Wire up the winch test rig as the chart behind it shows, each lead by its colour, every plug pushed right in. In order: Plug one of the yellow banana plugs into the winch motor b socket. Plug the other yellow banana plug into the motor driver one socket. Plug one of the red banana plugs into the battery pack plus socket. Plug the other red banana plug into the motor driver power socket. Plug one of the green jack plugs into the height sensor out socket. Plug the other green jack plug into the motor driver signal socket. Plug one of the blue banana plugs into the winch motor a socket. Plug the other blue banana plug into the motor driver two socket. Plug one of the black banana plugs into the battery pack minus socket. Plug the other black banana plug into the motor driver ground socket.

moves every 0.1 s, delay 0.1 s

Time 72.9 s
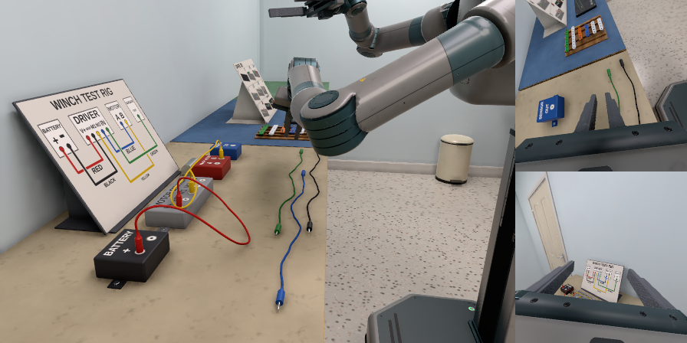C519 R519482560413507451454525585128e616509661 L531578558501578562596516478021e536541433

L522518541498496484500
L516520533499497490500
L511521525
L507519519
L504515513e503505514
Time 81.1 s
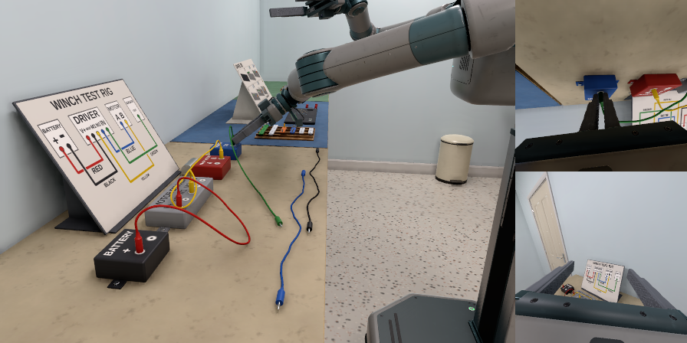C519 R519482559413507451454525585128e615509661 L482585569420560495506500400011e538523491

L501499498
L501498498
hold
hold
hold
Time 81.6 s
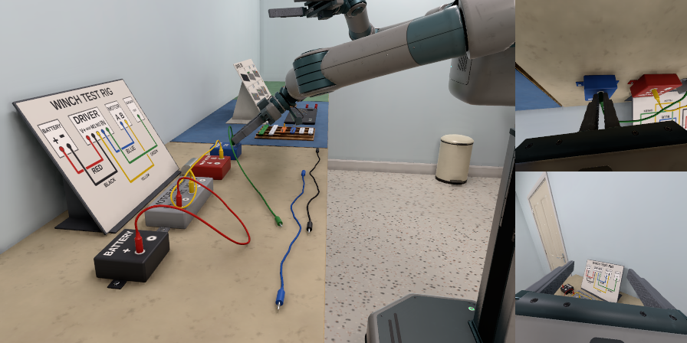C519 R519482560413507451454525585128e615509661 L482585569422563495506500400011e537523490

L502498499500500500510
hold
L501498499
hold
L501498499
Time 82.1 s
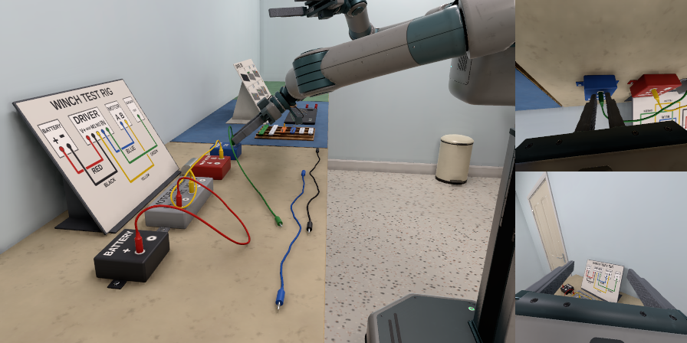C519 R519482559413507451454525585128e615509661 L482585569422563495506500400021e537523490

L504496499
L510489499
L518480499
L525467500e495483500
L531454500e494476502
